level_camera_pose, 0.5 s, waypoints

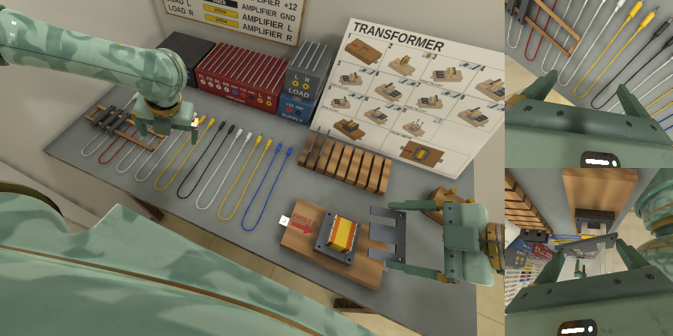R 262 429 111, -64 70 30, -21 22 -95, 95. L -208 465 369, -24 96 13, 97 24 -3, 110. Base. Head 25 60. Camera 576, 0 86 51, 100 0 0
R565607278436570530479522405095 L448616342476596513597524497110 B500500500 E500500

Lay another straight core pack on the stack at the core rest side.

R565624275436571530458501409085 L420617359469594517585519548110 E501500
